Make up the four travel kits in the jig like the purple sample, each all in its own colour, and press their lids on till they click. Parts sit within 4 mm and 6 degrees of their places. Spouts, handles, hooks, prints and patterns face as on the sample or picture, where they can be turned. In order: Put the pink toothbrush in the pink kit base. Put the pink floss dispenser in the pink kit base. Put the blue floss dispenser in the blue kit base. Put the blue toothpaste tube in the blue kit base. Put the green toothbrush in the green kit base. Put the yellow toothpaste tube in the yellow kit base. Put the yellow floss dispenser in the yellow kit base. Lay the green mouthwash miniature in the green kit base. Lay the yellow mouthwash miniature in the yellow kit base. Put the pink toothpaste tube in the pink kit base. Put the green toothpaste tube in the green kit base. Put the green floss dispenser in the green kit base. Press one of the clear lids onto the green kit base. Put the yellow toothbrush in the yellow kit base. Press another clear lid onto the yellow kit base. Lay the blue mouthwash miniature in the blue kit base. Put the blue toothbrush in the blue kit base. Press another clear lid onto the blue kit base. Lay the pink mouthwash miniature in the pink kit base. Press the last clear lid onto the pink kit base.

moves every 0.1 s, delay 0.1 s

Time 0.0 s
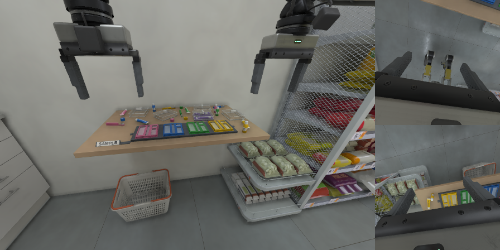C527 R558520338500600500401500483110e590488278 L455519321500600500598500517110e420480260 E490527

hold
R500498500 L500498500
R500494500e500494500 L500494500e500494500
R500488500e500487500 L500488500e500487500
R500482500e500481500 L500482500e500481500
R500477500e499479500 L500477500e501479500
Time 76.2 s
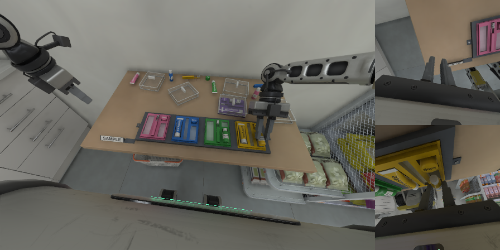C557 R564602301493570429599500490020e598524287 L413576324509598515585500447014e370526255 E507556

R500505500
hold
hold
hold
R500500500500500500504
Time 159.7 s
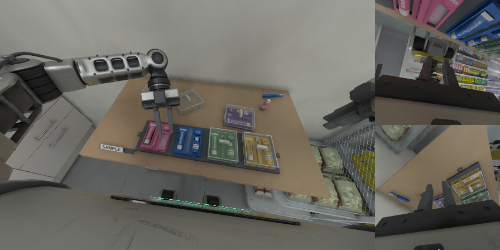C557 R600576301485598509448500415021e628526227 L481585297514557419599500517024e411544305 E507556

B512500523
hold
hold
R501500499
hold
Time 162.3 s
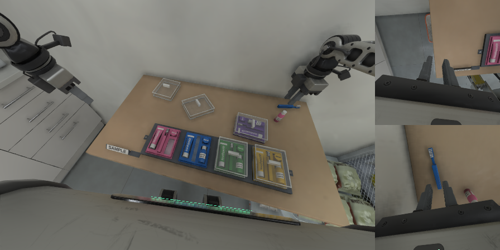C557 R608600347500600500498500400024e609531276 L413576324509598515585500447024e370527255 E507556

hold
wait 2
R500506500
R500513499
R500517499
R500515500
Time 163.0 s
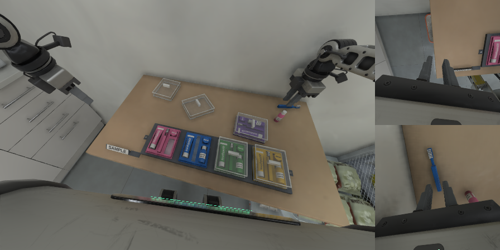C557 R608605347500600500498500400024e608533277 L413576324509599514585500448024e370527255 E507556

R499511500
R499507500
hold
hold
R500500500500500499485
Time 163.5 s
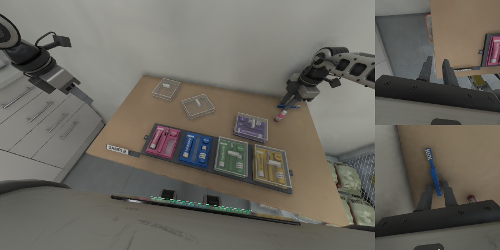C557 R608608347500600500498500400024e608534277 L413576324509599514585500448024e370527255 E507556

hold
hold
R500500500500500500497
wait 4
R500494500500499500500
R498486499500498500500
R490475494500495500500
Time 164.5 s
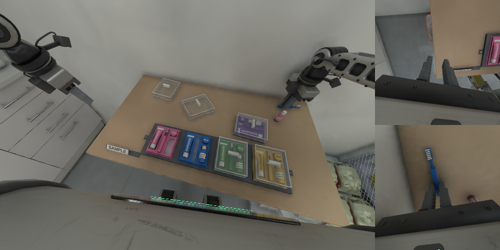C557 R608605346501600500500500400010e608533276 L413576324509599514585500448024e370527255 E507556

R480469489500492500500
R466473481500488501500
R454482474500485501500
R447490470500483500500
R445495469500481500500
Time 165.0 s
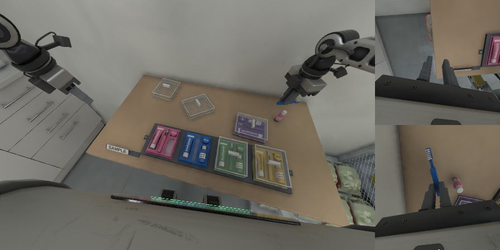C557 R588593336500600501523501403010e614527269 L413576324509599514585500448024e370527255 E507556

R445499469499480500500
R445500469499479500500e497497505
R445501470500478500500e494497509
R445501470500478501500e491498513
R445501469499478501500e487500518
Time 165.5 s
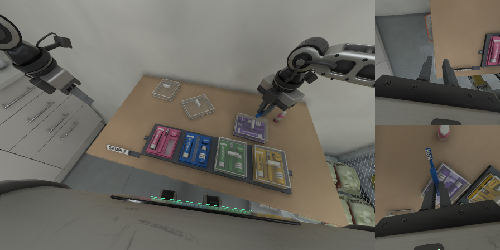C557 R559594319501600501558500419010e612527272 L413577324509599514585500448024e370527255 E507556

R445500469499478500500e481498522
R446500469499478500500 L500500500501500500500
R446500470500479500500
R445500470500480501500
R445501470500480501500
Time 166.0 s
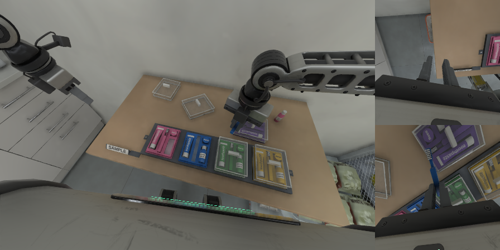C557 R533593304501600501583500444010e599526286 L413576324509598515585500448024e369527255 E507556

R446502470499482500500
R448504470499484500500
R455511475500487500500
R465518481500489501500e463509514
R481520490500494501500e478511506
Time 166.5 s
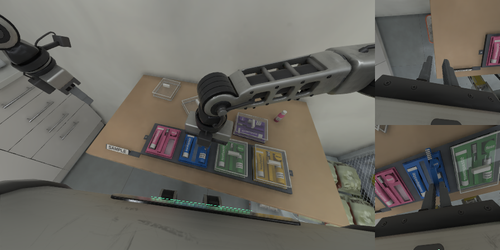C557 R507597289501600501596499471010e575530298 L413576324509598515585500448024e370527255 E507556

R494517497e492511501 L500500500
R500510500500499500500e498506500
hold
hold
hold
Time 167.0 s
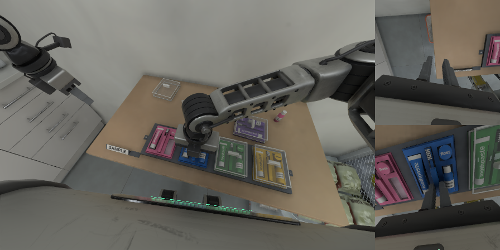C557 R503603288501600501597499476010e573533299 L413576324509598515585500448024e370527255 E507556

R500501500500501501500
R500502500
R500504500
R500505501
R500505500
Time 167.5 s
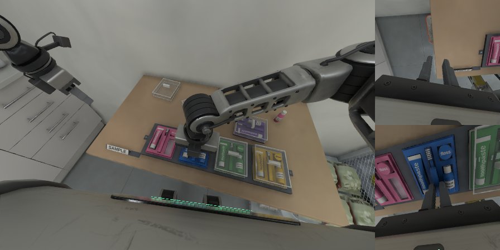C557 R503604288500600501597500475010e573534298 L413576324509598515585500448024e369527255 E507556

R500505500
hold
R500501500
hold
hold
R500500500500500500504
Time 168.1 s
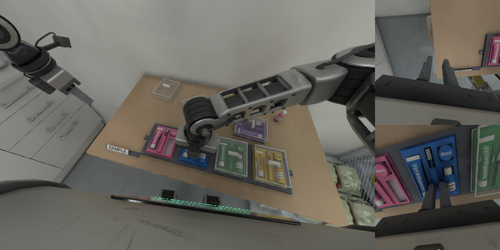C557 R504605288500600501597500475010e573535298 L413576324509598515585500448024e369527255 E507556

hold
R500497500
R500490500
R500480505500498500500
R501470514500494500500
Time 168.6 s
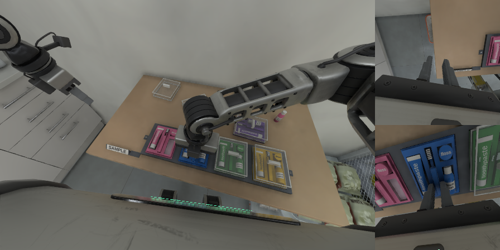C557 R503603288500600500597500475014e574532298 L413576324509598515585500448024e369527255 E507556

R503469530500489500508
R504478547500485500500
R505488558500481500500
R506495562500478499500
R506498564500477500500
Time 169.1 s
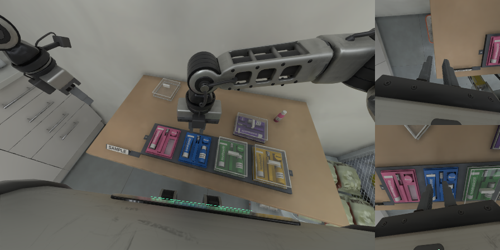C557 R505591310500600500600500501022e576526298 L413576324509598515585500448024e369527255 E507556

R505500564500477500500
R505502560500480500500
R504503553501483500500
R503505540501488500500
R502508525501493500500
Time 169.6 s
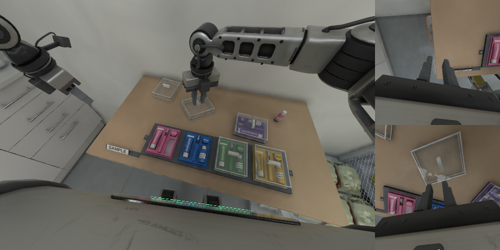C557 R508592342500600499593500537022e566528300 L413576324509598515585500448024e369527255 E507556

R500508512501496500500
R499505504
hold
hold
R501508500
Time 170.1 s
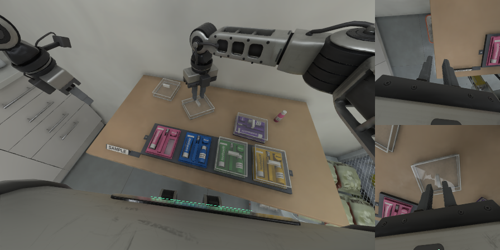C557 R508594345500600500592500540022e564530301 L413576324509598515585500448024e369527255 E507556

R502515501500501500500
R502518501
R501517501
R500513500
R500508500
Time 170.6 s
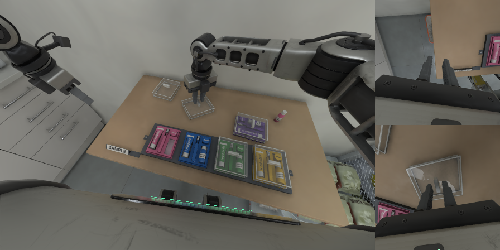C557 R509601346500600500592500539022e564534300 L413576324509598515585500448024e369527255 E507556

hold
R500501500
R500500500500500500485
hold
hold
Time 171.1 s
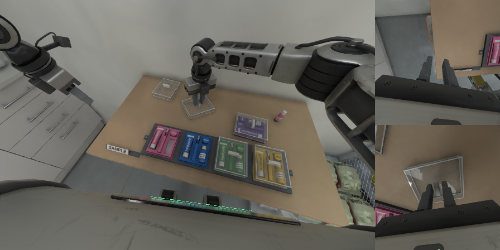C557 R509603346500600500592500539008e564534300 L413576324509598515585500448024e369527255 E507556

hold
R500500500500500500497
R500500500500500500504
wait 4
R500494500
R500487498500499500500
R499478490500494500500
R498473479500487500500
R497476464500479500500
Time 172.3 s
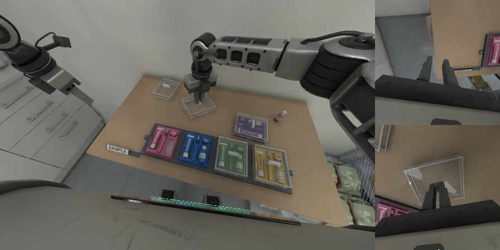C557 R508595341500600501588500548008e567530300 L413576324509598515585500448024e369527255 E507556

R496484450500474500500
R496492443499471499500
R495496441499469499500e513493496
R495499441499469500500e509495497
R495501442499471500500e506497498
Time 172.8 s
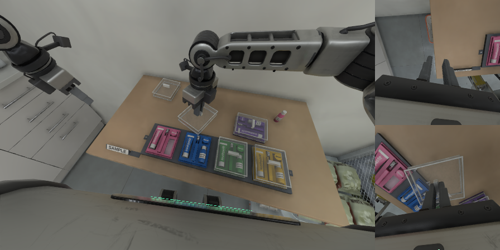C557 R506590315500600501556499583008e576525298 L413576324509598515585500448024e369526255 E507556

R497504449499476500500e503500499
R497506458499482500500 Le500500501
R497509474499489500500
R498511487500495500500
R500508496500498500500
